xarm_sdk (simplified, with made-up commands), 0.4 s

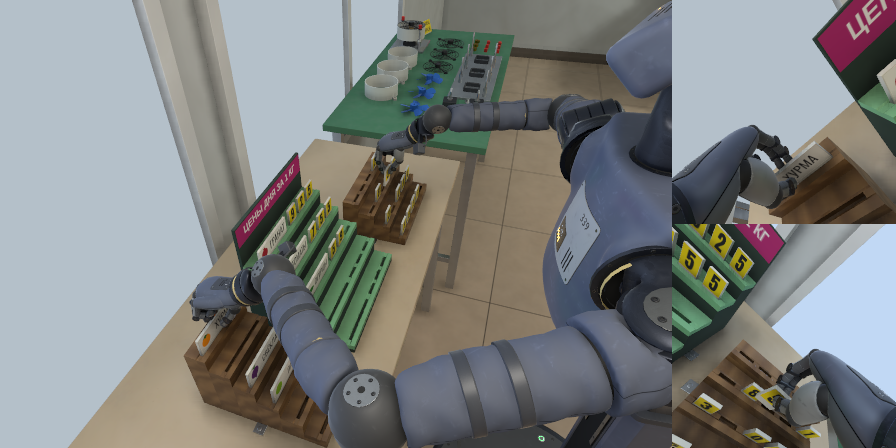R 475 -526 988, 11 -14 -98, 99 -12 13, 1, tips 16 38 124, 23 54 125, 8 53 126, -10 40 59, -21 40 54. L 725 89 1012, 25 8 -96, -96 16 -24, 18, tips 15 -30 124, 23 -63 125, 6 -63 125, -10 -40 66, -21 -40 59. Base. Camera 333 587 1729, 20 -74 -64, -97 -23 -4
right.set_servo_cartesian([475.2, -526.0, 988.3, 172.7, 7.1, 82.4])
right.set_gripper_position(6)
right.move_thumb(15.8, 37.7, 124.0)
right.move_index(23.1, 54.2, 124.6)
right.move_middle(8.1, 52.7, 125.5)
right.move_ring(-9.7, 40.2, 58.8)
right.move_little(-21.1, 39.6, 53.6)
left.set_servo_cartesian([724.5, 88.5, 1012.1, -166.1, 6.7, -97.7])
left.set_gripper_position(159)
left.move_thumb(15.1, -30.3, 124.2)
left.move_index(23.2, -63.3, 125.3)
left.move_middle(5.9, -63.3, 124.9)
left.move_ring(-10.2, -40.4, 66.1)
left.move_little(-21.3, -39.6, 59.2)
base.move(0.0, 0.0, 0.0)

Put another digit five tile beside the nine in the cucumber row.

right.set_servo_cartesian([508.2, -434.1, 989.3, 173.2, 6.9, 82.4])
right.set_gripper_position(0)
right.move_thumb(16.8, 56.4, 116.5)
right.move_index(21.5, 46.0, 121.1)
right.move_middle(5.8, 42.2, 120.3)
right.move_ring(-9.7, 41.7, 56.0)
right.move_little(-21.3, 41.2, 50.9)
left.set_servo_cartesian([724.3, 88.8, 1012.1, -166.1, 6.7, -97.7])
left.move_thumb(15.3, -30.4, 124.2)
left.move_middle(5.9, -63.4, 124.8)
left.move_ring(-10.2, -40.5, 66.2)
left.move_little(-21.6, -39.5, 58.5)
base.move(-0.1, 0.0, 0.0)
